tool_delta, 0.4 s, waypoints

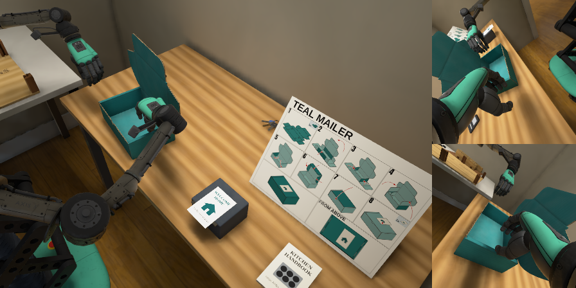R -223 727 783, -24 91 33, -50 -40 77, 37, tips 15 21 125, 22 72 126, 4 72 125, -13 73 122, -27 76 109. L -462 711 992, 1 100 -2, -68 2 73, 37, tips 15 -21 124, 21 -73 125, 4 -73 125, -13 -73 122, -28 -75 109. Base. Camera 848, 0 73 69, 100 0 0

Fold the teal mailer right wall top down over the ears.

R500504514500499500499t500500500i500501500m500499500l500500500 L500500500500500500499t500500500i500500500m500500500r500500500l500500500
